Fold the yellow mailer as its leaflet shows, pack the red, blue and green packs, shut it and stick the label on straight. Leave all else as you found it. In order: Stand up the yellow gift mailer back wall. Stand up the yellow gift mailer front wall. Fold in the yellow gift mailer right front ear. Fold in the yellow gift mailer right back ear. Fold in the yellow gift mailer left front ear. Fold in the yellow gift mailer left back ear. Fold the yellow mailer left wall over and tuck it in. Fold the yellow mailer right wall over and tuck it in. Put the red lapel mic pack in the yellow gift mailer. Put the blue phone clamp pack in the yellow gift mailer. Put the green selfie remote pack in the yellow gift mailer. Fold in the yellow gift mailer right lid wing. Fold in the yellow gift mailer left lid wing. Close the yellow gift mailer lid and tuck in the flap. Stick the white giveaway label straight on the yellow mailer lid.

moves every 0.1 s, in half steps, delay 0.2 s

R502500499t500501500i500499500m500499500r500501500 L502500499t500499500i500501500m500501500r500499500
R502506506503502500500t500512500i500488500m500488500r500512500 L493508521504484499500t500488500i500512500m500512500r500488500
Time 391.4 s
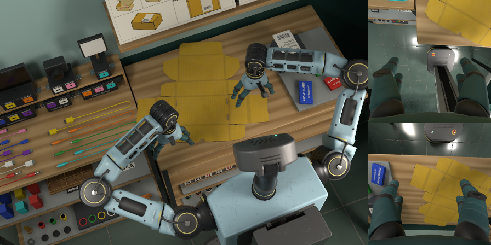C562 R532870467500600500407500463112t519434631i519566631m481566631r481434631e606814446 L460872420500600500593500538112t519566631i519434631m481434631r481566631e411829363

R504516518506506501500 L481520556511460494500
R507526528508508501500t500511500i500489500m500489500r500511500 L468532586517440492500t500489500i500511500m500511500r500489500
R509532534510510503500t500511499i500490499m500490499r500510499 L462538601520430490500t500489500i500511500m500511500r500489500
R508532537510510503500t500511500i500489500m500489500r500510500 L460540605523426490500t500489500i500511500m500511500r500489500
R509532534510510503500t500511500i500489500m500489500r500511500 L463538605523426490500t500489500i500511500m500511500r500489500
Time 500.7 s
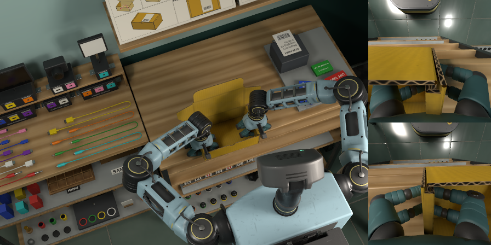C562 R533919454495600499405495468005t519485608i519507604m481506604r481486607e604833442 L484923438499600500405499468005t519512607i519491606m481490607r481512608e438843383

R502528499r500504498
R502524499m500499501r500505497
R500522500t500501500i500497500m500498500r500504499
Ri500497499m500497499r500503500
Ri500498500m500498500r500503500
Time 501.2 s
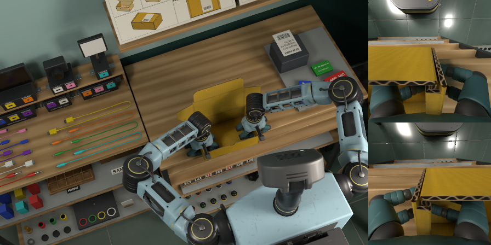C562 R533922454499600501405499468006t519485606i519507605m481507605r481486606e601834442 L484923438499600500405499468005t519512607i519491606m481490607r481512608e438843383

hold
hold
hold
R500522500m500499500r500502500
R500524500t500501500i500499500m500499500r500501500
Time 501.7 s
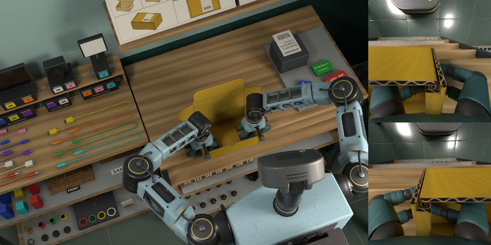C562 R533922454499600501405499468006t519485607i519507605m481507605r481486606e601834443 L484923438499600500405499468005t519512607i519491606m481490607r481512608e438843383

Rt500498500i500502500m500502500r500499500
Rt500497500i500503500m500503500r500497500
Rr500498500
hold
Rt500501500
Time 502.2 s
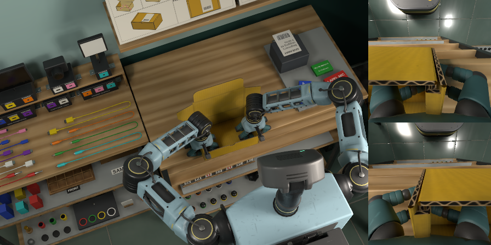C562 R533923454499600500405499468010t519483607i519509605m481509605r481484606e601835443 L484923438499600500405499468005t519512607i519491606m481490607r481512608e438843383

Rt500502500
hold
R500518500t500503502i500502504m500502504r500502503 L495522494
R500508500t500498502 L495512494
R502498499 L496502495
R500496500t500500501r500499501 L496500495500498497500
R498496501t500503499i500498499m500498499r500501499 L496500498
R496498514t500505498i500495497m500495497r500504497 L491500512
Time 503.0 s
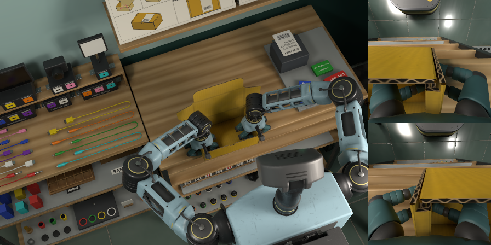C562 R533922454500600500405500468013t519483609i519511609m481511609r481484609e601834442 L484923438499600499405499468005t519512607i519490607m481490607r481512608e438843383

R491500530t500505497i500494496m500494496r500506496 L487500528t500498499
R484500551500498500500t500504498 L482500548i500502498
R480500564i500495497m500495497r500504498 L477500561r500497498
R476500570r500503499 L475502568502498499500m500502499
R474500571 L475502568t500499499i500502499
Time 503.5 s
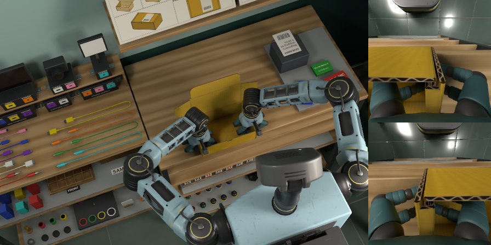C562 R531922461500600500405500467006t519487607i519509608m481509607r481487607e599835443 L482922443500600499405500468006t519512608i519490607m481490607r481512608e439844384

R478500563m500496498 L477502561
R482500555501498502500 L481500550
R489500534 L488500533
hold
hold
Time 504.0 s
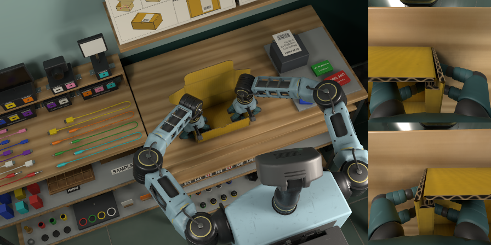C562 R526922475500600500406500467005t519487608i519509608m481509608r481487607e591840442 L477922457500600500406500467006t519512608i519490607m481490607r481512608e445846390

hold
R502494499t500502499i500497498m500497498r500502499 L499494498r500497498
R502488499t500501500i500499500m500499500r500501500 L499486498t500499500i500501500m500501500r500499500
R502476499t500499500i500501500m500501500r500499500 L499474498t500501500i500499500m500499500r500501500
R503464498t500497500i500503500m500503500r500497500 L500460497t500503500i500497500m500497500r500503500
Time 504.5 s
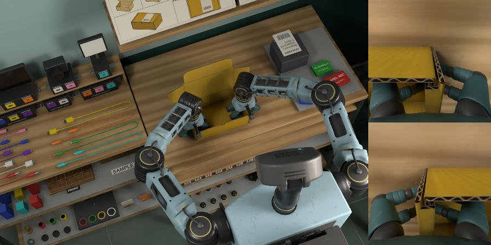C562 R525922476500600500406500466006t519487608i519509608m481509608r481487607e589840442 L476922458500600500406500467006t519512608i519490607m481490608r481512608e447846391

R503448498t500495499i500505499m500505499r500495499 L502444499t500506500i500495500m500495500r500505500
R503438498t500488501i500516500m500516500r500489502 L502432499t500511501i500486501m500486501r500512501
R500430497t500491502i500514501m500514501r500491502 L502428499
R502430499i500510501m500510501 L499426496i500491501m500491501
R508430497e508462497 L492426486r500503500
